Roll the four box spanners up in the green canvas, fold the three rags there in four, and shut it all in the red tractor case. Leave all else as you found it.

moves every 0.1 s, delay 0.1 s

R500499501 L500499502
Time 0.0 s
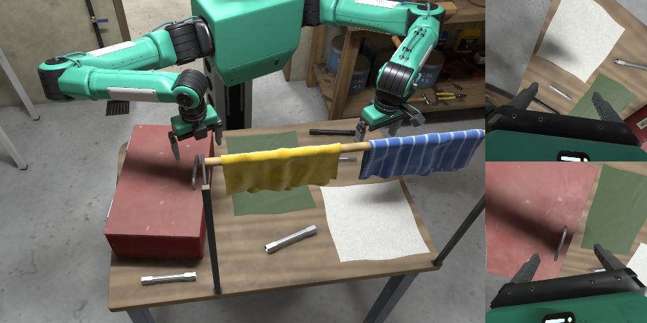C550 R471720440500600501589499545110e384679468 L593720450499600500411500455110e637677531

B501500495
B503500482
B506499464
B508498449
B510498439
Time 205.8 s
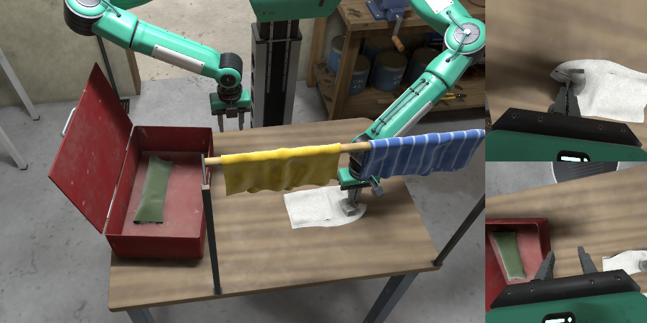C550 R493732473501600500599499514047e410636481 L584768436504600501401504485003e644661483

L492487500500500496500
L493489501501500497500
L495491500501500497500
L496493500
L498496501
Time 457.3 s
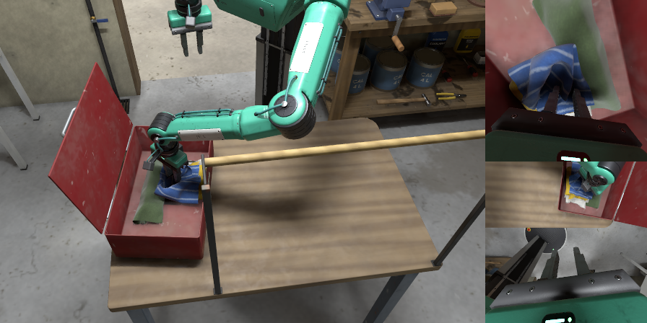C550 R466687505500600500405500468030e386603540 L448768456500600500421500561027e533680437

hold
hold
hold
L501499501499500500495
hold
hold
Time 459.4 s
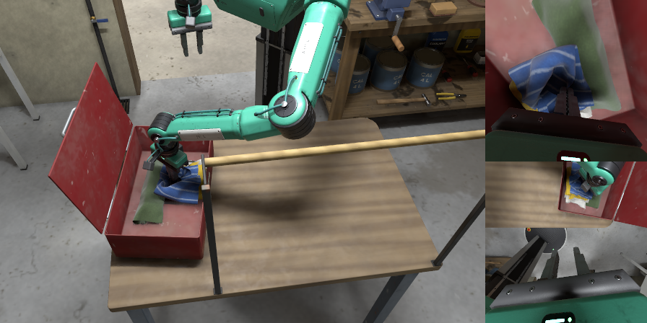C550 R466687505500600500405500468030e386603540 L448768456500600500421500561002e533680437

hold
hold
L501500501500500500504
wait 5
L500497501
L499495501
L498491503500499500500
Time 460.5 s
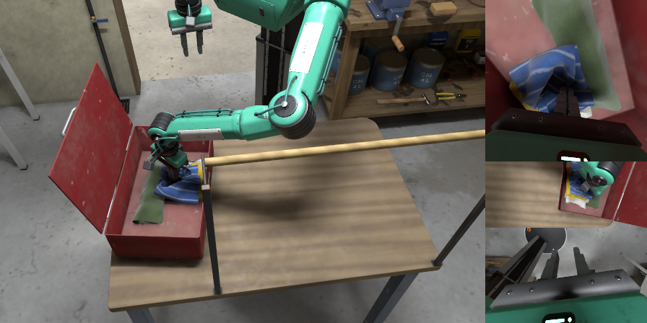C550 R466687505500600500405500468030e386603540 L448768456500600500421500561002e533680437

L497489504
L495489506500497500500
L493490507500494500500
L491492508500491500500
L490494508500490500500
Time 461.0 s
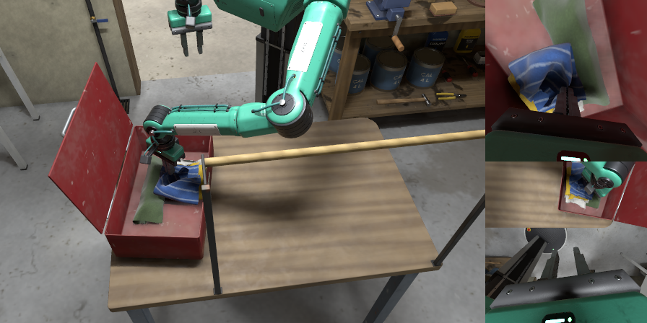C550 R466687505500600500405500468030e386603540 L445763458500600500417500556002e531679437

L492496507500491500500
L496497505499494500500e493498502
L499498502
L500498501
hold
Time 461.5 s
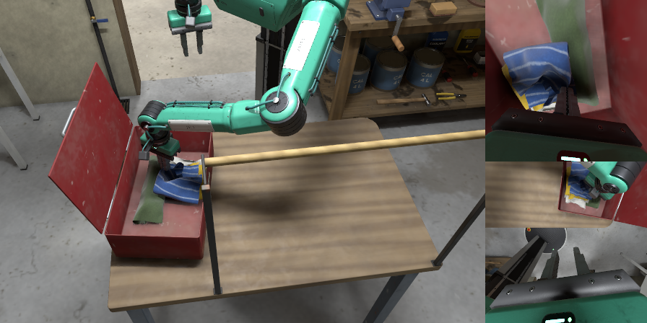C550 R466687505500600500405500468030e386603540 L442762460500600500411501546002e527679438

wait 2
L499500502500498500500
L497500504500495500500
L494499506500492500500
L492499507500490501500
L492501508500488501500
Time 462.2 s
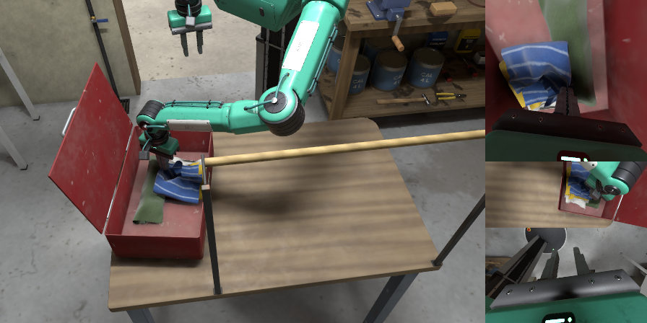C550 R466687505500600500405500468030e386603540 L440762462501600500408501540002e526679439

L494503507500489500500
L497505506500491500500
L500506504500493501500
L502506502500495501500
L503504501500497500500
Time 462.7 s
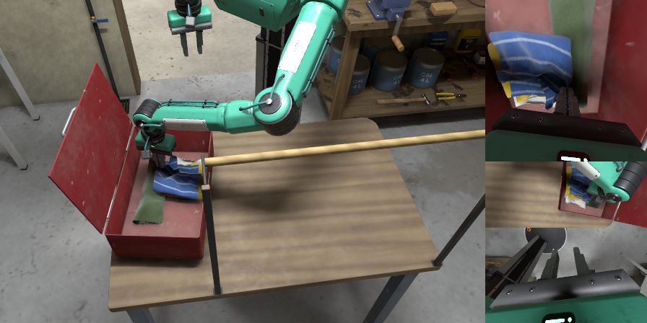C550 R466687505500600500405500468030e386603540 L437764465500600500403500523002e524683442

L502502501500498500500
L501501501
hold
hold
hold
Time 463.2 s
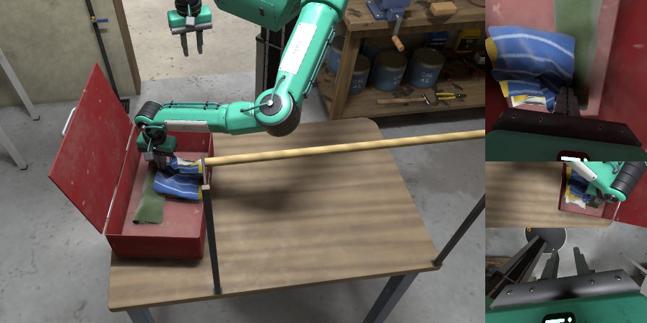C550 R466687505500600500405500468030e386603540 L438766465500600500402500520002e524684442

L499498501500500500510
L497498502500500500516
L496498502
L496498502499500500508
L495498502
L495499502500500500500
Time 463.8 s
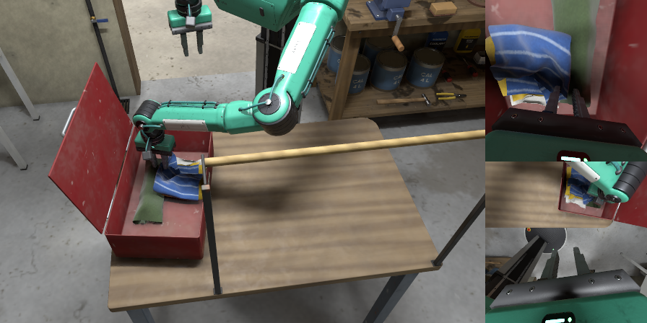C550 R466687505500600500405500468030e386603540 L437765465500600500402500520025e523683443

L497497501
L500494500
L503488499
L505482499e503490493
L510479498500499500500e507488490
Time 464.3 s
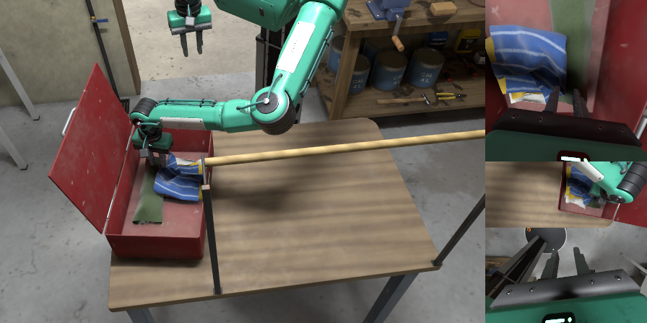C550 R466687505500600500405500469030e386603540 L435762465500600500402500520026e522682442

L515478497500497500503e512489488
L518478496500496500500
L520478496500496500504
L517483497500497500500
L512488498500498500500
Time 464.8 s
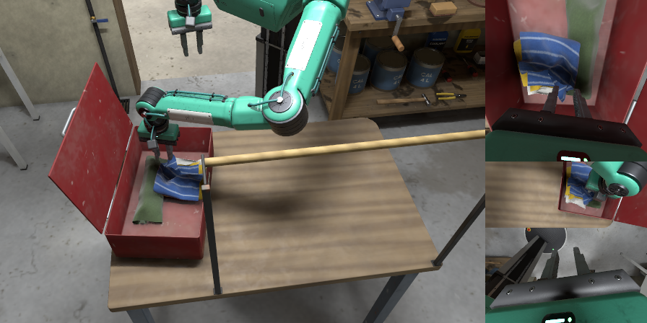C550 R466687505500600500405500468030e386603540 L443751463500600500401500515030e530677436

L506493499
hold
L501499501
hold
hold
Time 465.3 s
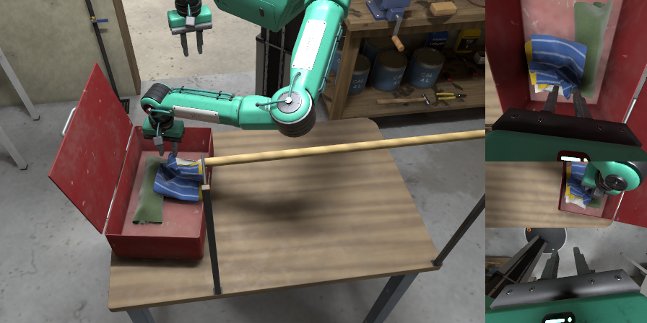C550 R466687505500600500405500469030e386603540 L446748462500600500401500513030e533675434

hold
hold
hold
hold
hold
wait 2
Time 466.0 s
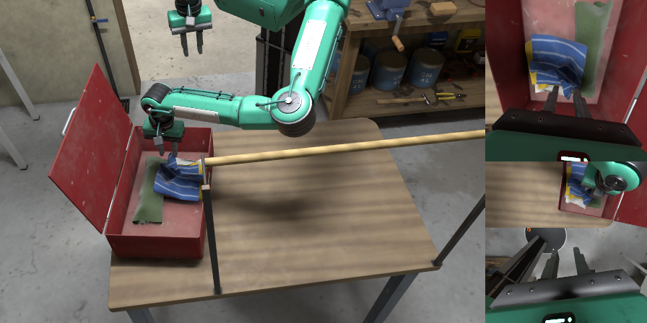C550 R466687505500600500405500468030e386603540 L446748462500600500401500513030e533675434

hold
hold
hold
hold
hold
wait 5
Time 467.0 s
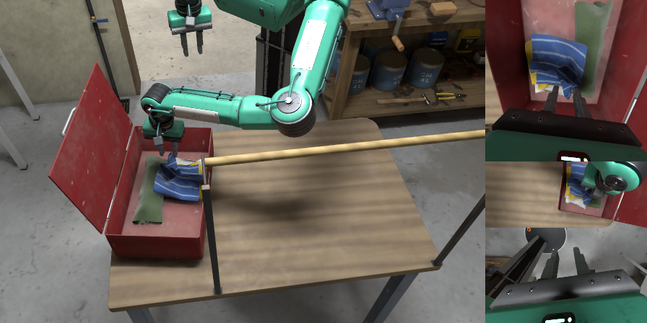C550 R466687505500600500405500468030e386603540 L446748462500600500401500513030e533675434

hold
hold
hold
hold
hold
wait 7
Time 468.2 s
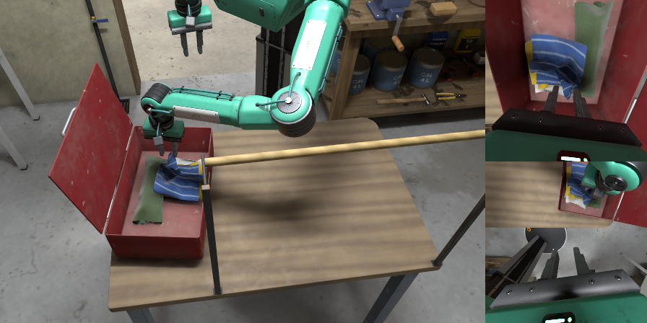C550 R466687505500600500405500468030e386603540 L446748462500600500401500513030e533675434

hold
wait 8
L500501504500502500500
L499504507500505500504
L498507513500511500500
L497510517500515500500
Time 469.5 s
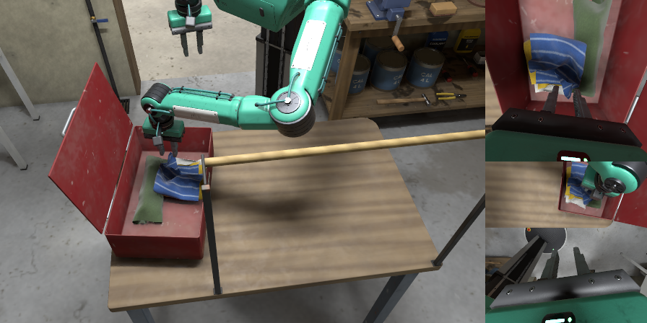C550 R466687505500600500405500468030e386603540 L446749464500600500401500517034e532676435

L497512518500516500500
L498513517500514499500
L498514513500511500500
L499514509500508500500e493503505
L501512505500505500500
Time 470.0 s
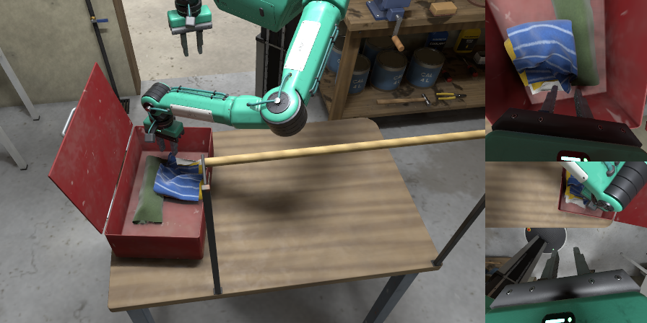C550 R466687505500600500405500468030e386603540 L444756472500600500409500541034e528679438

L501509503500503500500
L501506502
hold
L501499501
L501499501
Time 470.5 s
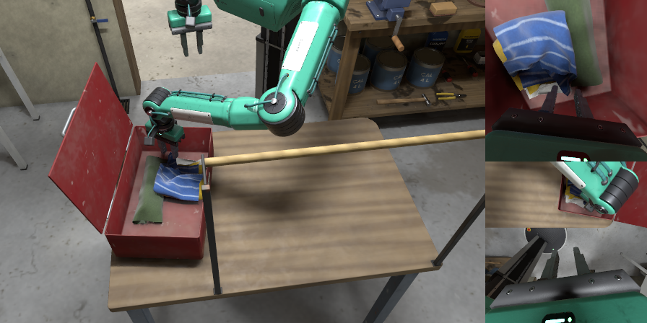C550 R466687505500600500405500468030e386603540 L444760473500600500411500546034e526680439

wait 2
L501502501502500500500
L501505501505500500500
L501509500508500500500
L501511500508500500500
L501511501506500500500
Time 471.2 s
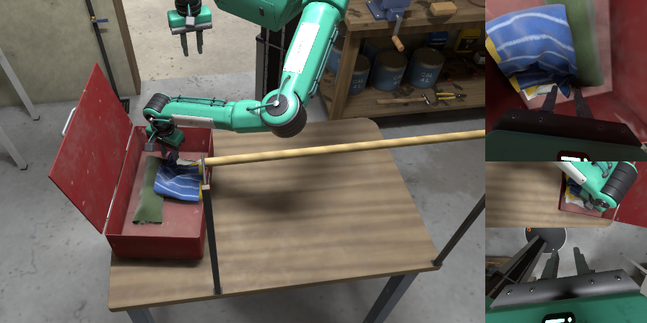C550 R466687505500600500405500468030e386603540 L444763473501600507411497546034e528682440

L500509501504500500500
L500507501
L501503501501500500500
L501501501
hold
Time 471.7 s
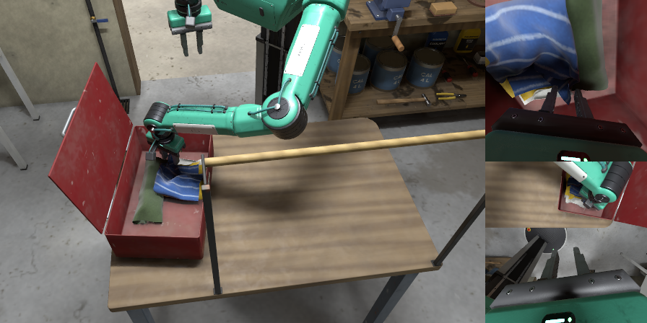C550 R466687505500600500405500469030e386603540 L444767473501599514411494546034e529685441

hold
L501499501500500500496
hold
L501499500500500500494
hold
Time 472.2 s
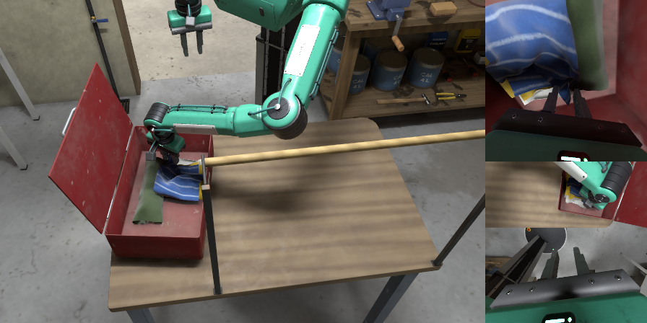C550 R466687505500600500405500468030e386603540 L444767473501599514411494546024e529685441

L500499500500500501494
L500499501
hold
hold
L501499501500500500494
hold
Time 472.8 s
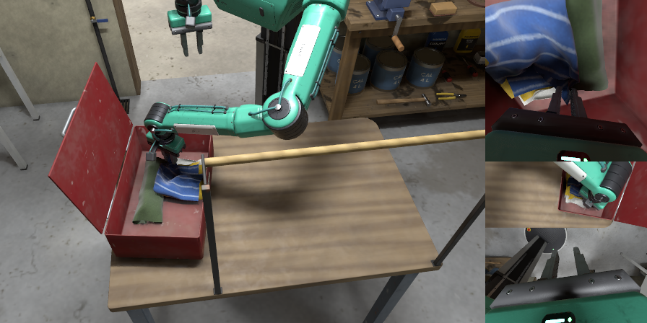C550 R466687505500600500405500468030e386603540 L444767473500599514411494546018e529685441

L501499500500500500496
hold
hold
hold
L500499501499500500497
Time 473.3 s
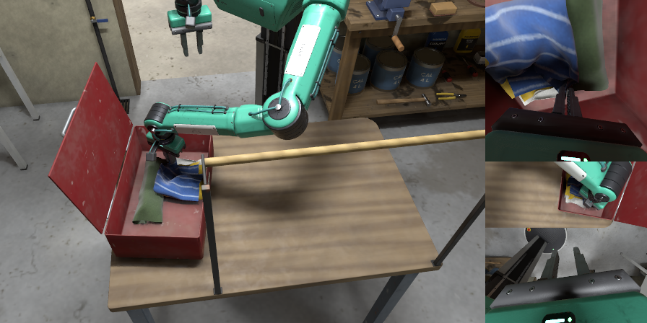C550 R466687505500600500405500468030e386603540 L444767473500599514411494546005e529685441

hold
hold
L501499501
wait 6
L502498500500502500500
L504497499500504500500
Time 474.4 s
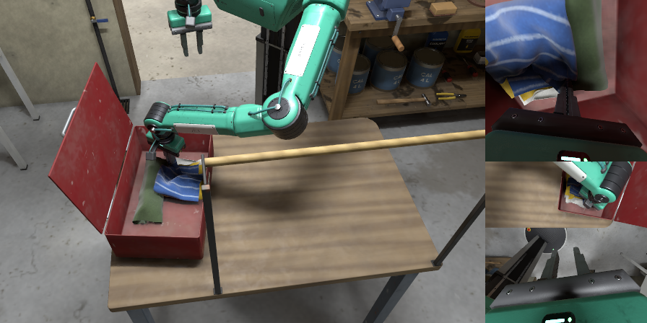C550 R466687505500600500405500468030e386603540 L444767473500599514411494546002e529685441

L506495499500507501500
L508493498500510501500
L509493497500512502500
L510494497500514502500e506492493
L512496497499516502500e505491493
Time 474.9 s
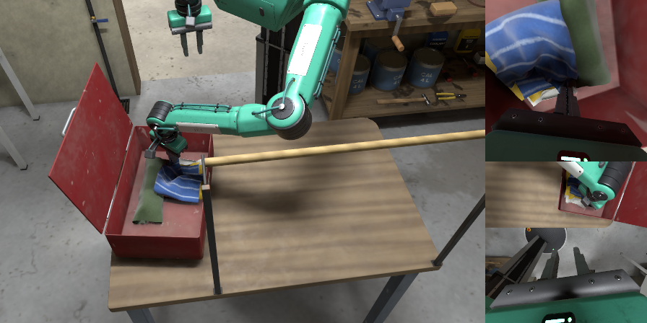C550 R466687505500600500405500468030e386603540 L447765472500599513419492558002e532683439

L512497495498517502500
L512498495498518502500
L512499496498517501500
L510499497498514501500
L508499498498510501500
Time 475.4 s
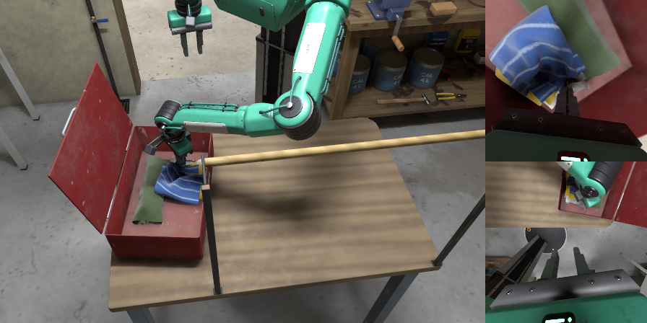C550 R466687505500600500405500469030e386603540 L453764470500599510441492580002e536679435

L505499499499506500500
hold
hold
hold
hold
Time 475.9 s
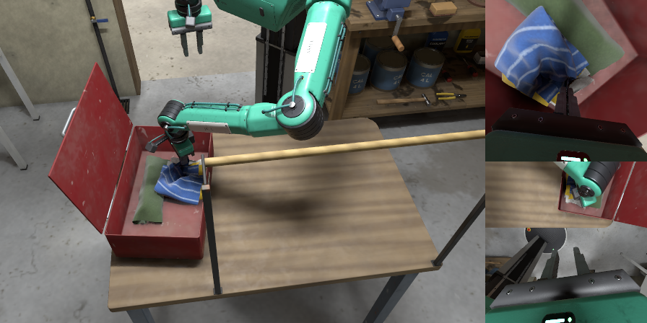C550 R466687505500600500405500469030e386603540 L455764469501600509449493586002e537678434

hold
hold
hold
hold
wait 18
R499499501500499500500 L501496500499501501500
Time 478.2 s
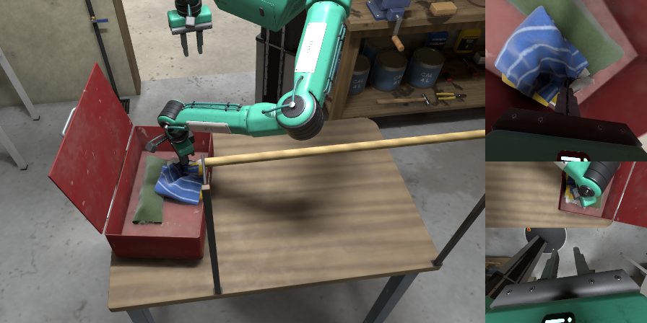C550 R466687505500600500405500468030e386603540 L455764469501600509449493586002e537678434

R497498501500498500500 L501492498499503501500
R495498502500497500500 L502486497498505500500
R492497502500495500503 L503481496497506500500
R489496502500493500500 L504477494497508501500
R488496502500492500500 L504474493497509500500e503480491
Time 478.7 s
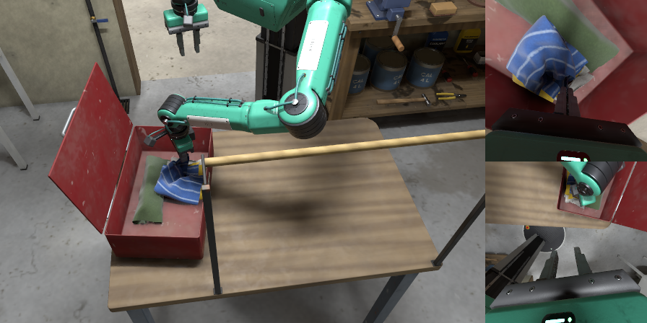C550 R463686505500600500407500463033e384604542 L456758467500600505456495589002e538675433

R488496502500492500500 L504470493496510500500
R488496502500492500500 L504467492497510500500
R488496502500492500500 L504464491498511500500
R488496502500492500503 L504460491499511500500
R487495502500491501500 L504456491499512500500
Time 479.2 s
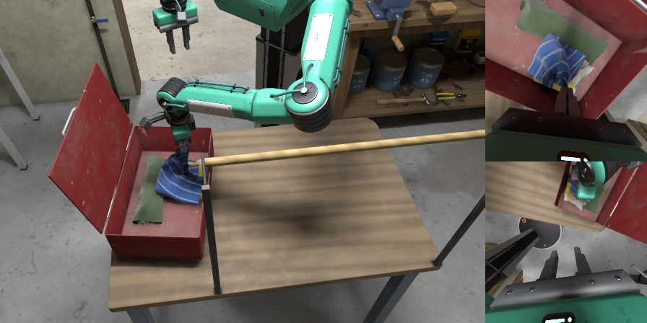C550 R456684505500600500414500449033e379605549 L458741462500600500473500596002e541664428

R487495502500491501500 L503455491500512499500e506471492
R488496502500492500500 L503454490500512499500
R488496502500492500500 L503453491500512499500
R487496502500492500500 L505453492500511500500
R488495502500492500503 L506452493500510500500
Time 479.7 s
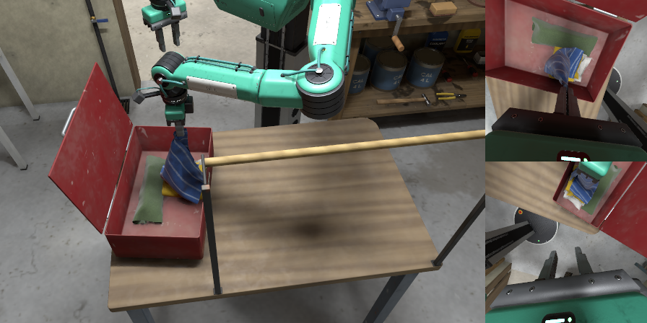C550 R449682506500600500423500436036e375606556 L459717457500600500495500600002e544650424

R488496502500492500500 L508451494500508500500e507472497
R488496502500492500500 L509450496500507499500
R488496502500492501500 L510450497500505500500
R488496502500492501500 L511449497500505500500
R489496501500493500500 L511449497500505500500
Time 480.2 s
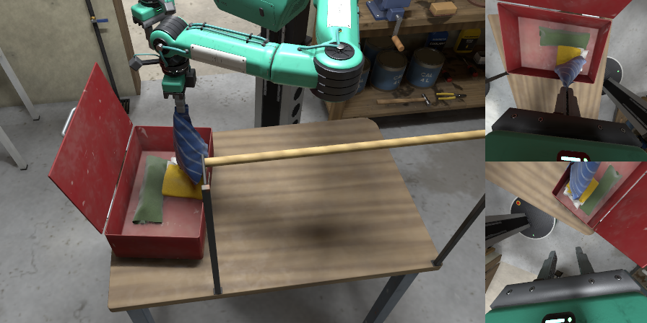C550 R442680506500600500433500425039e372608563 L463691453500600499508501600002e550636423

R491496501500494500500 L511449498501505499500
R494497502500495500500e499499506 L511449498500504499500e507475501
R496498501 L511450497500504500500e509474502
R499499501500499500500 L510454498500504500500
L509460498500504500500
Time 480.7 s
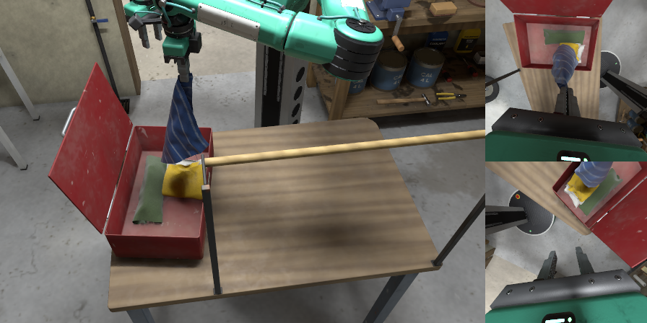C550 R438679506500600500440500420039e370608568 L469664451500600500517500599002e556623423

L507470499
L505481500500502499500
L502490500
hold
hold
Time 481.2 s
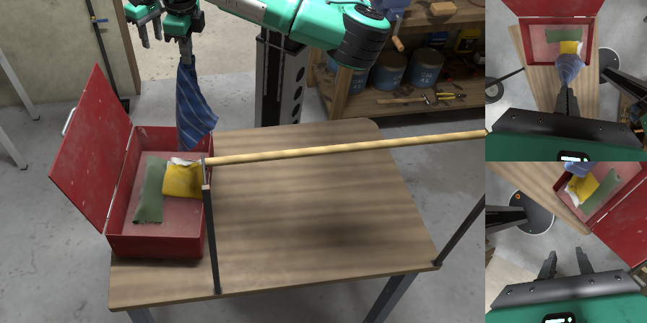C550 R438679506500600500440500420039e370608568 L471653450500600500521500598002e557617424

hold
hold
hold
hold
hold
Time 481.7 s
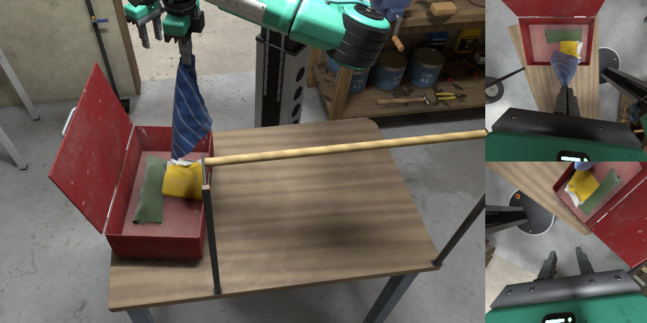C550 R438679506500600500440500420039e370608568 L471653450500600500521500598002e557617424

hold
hold
hold
hold
hold
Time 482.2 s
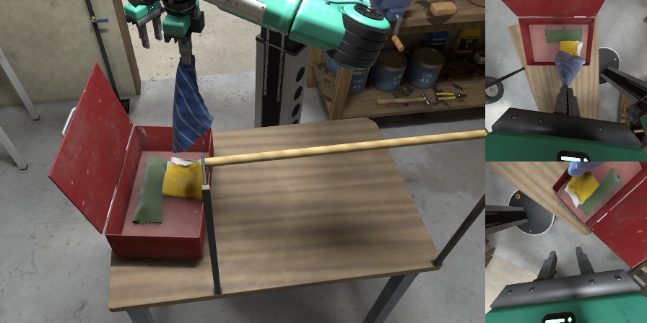C550 R438679506500600500440500420039e370608568 L471653450500600500521500598002e557617424

hold
hold
hold
hold
hold
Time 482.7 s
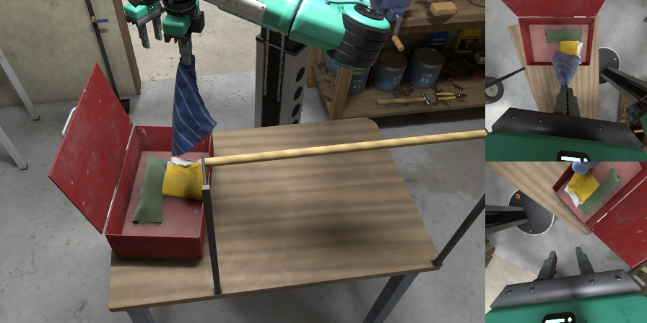C550 R438679506500600500440500420039e370608568 L471653450500600500521500598002e557617424

hold
hold
hold
hold
hold
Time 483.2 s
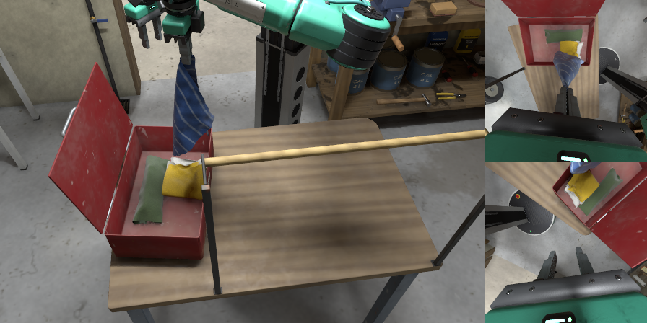C550 R438679506500600500440500420039e370608568 L471653450500600500521500598002e557617424

hold
hold
hold
hold
hold
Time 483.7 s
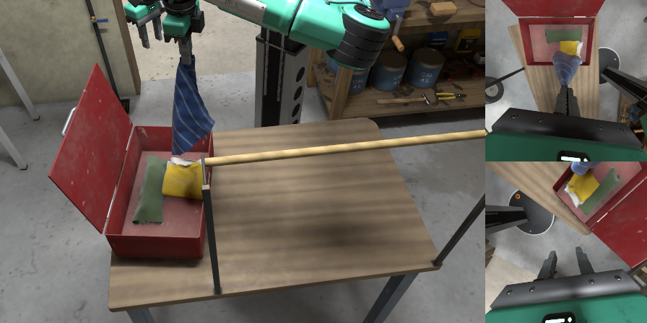C550 R438679506500600500440500420039e370608568 L471653450500600500521500598002e557617424

hold
hold
hold
hold
hold
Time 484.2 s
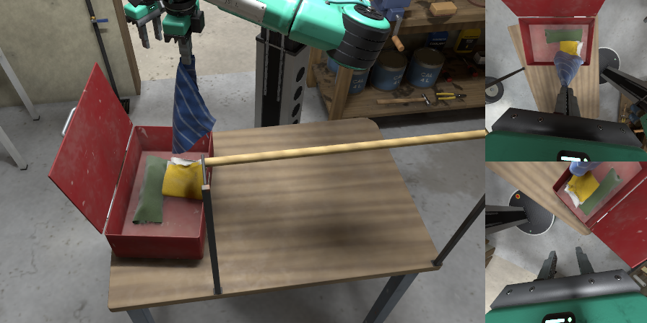C550 R438679506500600500440500420039e370608568 L471653450500600500521500598002e557617424

hold
hold
hold
hold
hold
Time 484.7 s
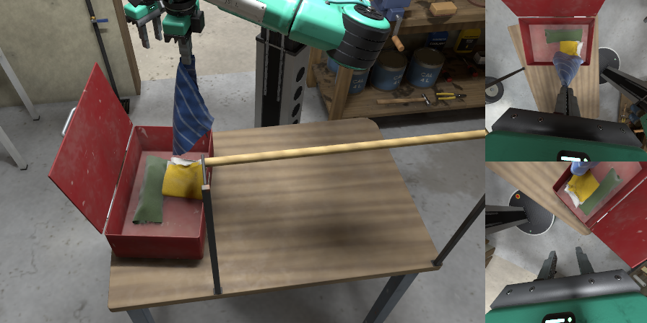C550 R438679506500600500440500420039e370608568 L471653450500600500521500598002e557617424

B500501502
B499503510
B497506521
B495509533
B494512544
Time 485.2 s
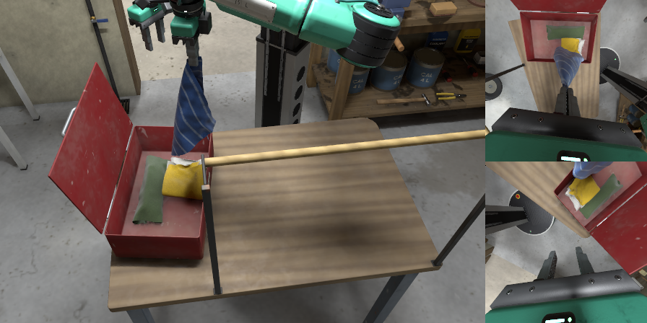C550 R442679503501600500443500417039e372608563 L477653448501600500516500599002e563617425

L505499500 B492514554
L503499500500500501500 B491516562
B490518569
B489520574
B488520578
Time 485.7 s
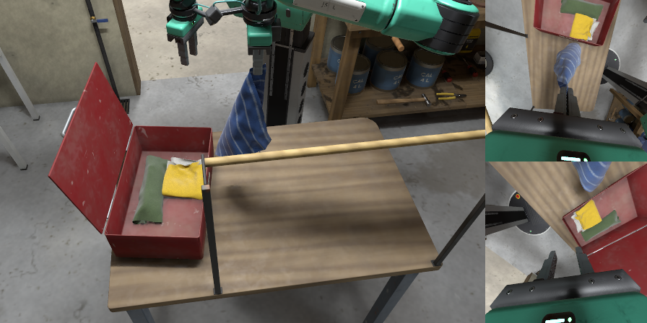C550 R469679486500600500463500407039e386608532 L515653440500600500494500600002e601617435

B488521580
B488521581
B489521578
B489520574
B490518570
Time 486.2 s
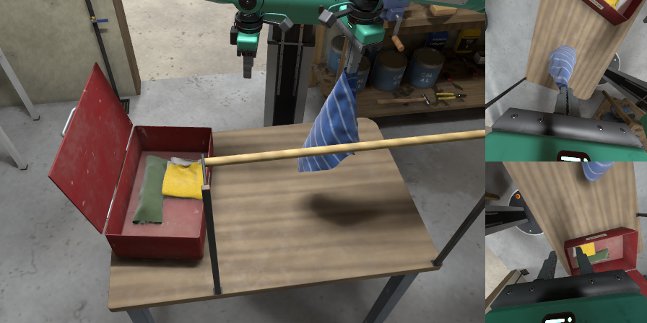C550 R510679474500600500491500400039e416608493 L567653444500600500466500594002e650617463

B491516564
L498499502 B492515556
B493513545
B495509535
R498499501500500500500 B497506524
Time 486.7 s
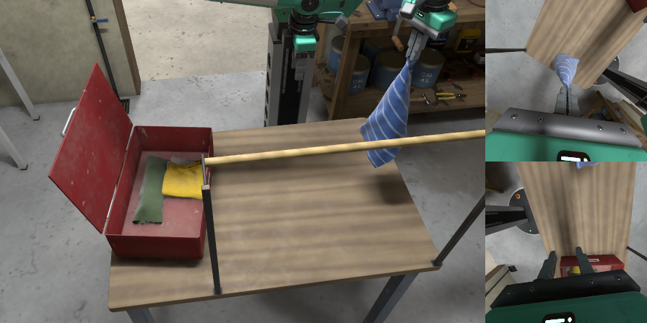C550 R540679473500600500512500401039e446608471 L602653455500600500447500585002e681617494

B498503513
hold
hold
hold
hold
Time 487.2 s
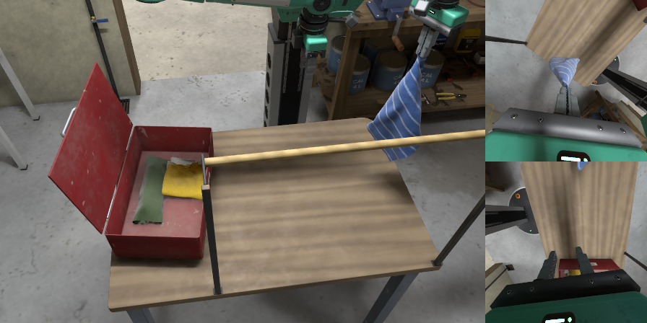C550 R543679473500600500515500401039e453608467 L607653457500600500444500583002e686617501

hold
hold
hold
hold
hold
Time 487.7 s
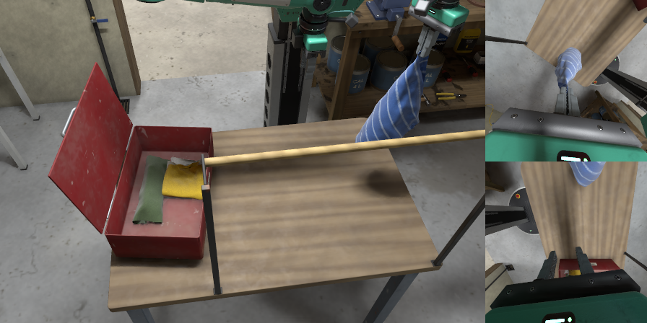C550 R544679473500600500515500401039e453608467 L607653457500600500444500583002e686617501

hold
hold
hold
hold
hold
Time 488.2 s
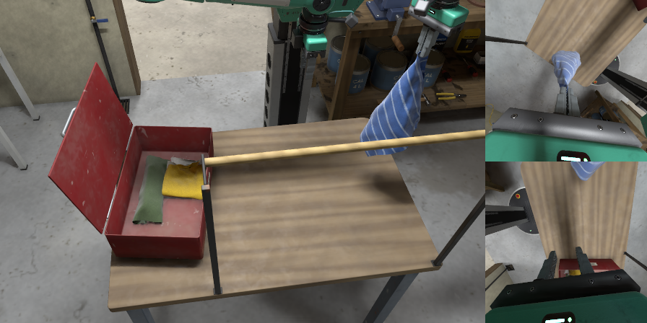C550 R544679473500600500515500401039e453608467 L607653457500600500444500583002e686617501

hold
hold
hold
hold
hold
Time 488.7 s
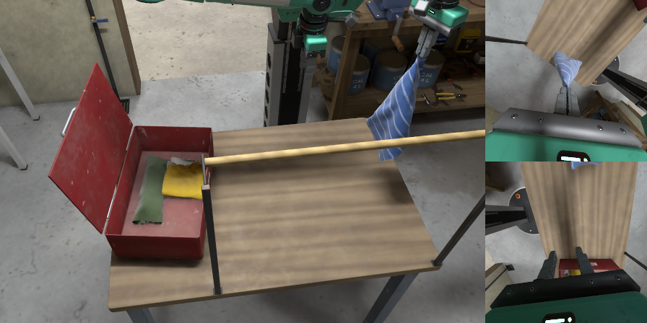C550 R544679473500600500515500401039e453608467 L607653457500600500444500583002e686617501

hold
hold
hold
hold
hold
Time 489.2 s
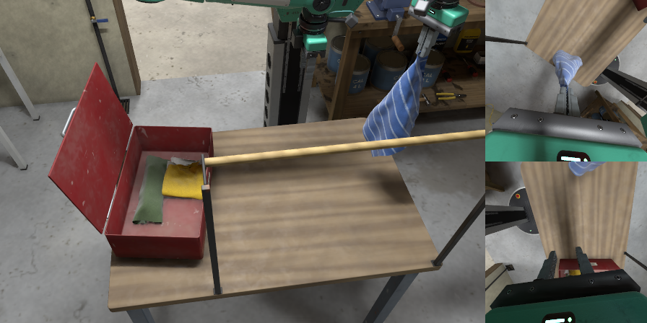C550 R544679473500600500515500401039e453608467 L607653457500600500444500583002e686617501

hold
hold
hold
hold
hold
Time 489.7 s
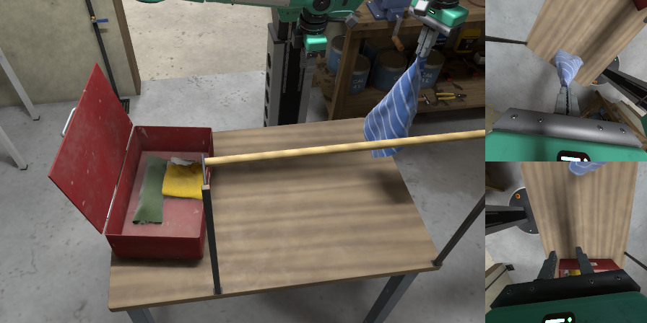C550 R544679473500600500515500401039e453608467 L607653457500600500444500583002e686617501

R501500501500500499500 L500499501500499500500
R502500501500500498500 L499499502500497500500
R503501501500500496500 L499499502500495500500
R505501501500500495500 L499499502500493500500
R507502500501501493500 L498499502500490500500
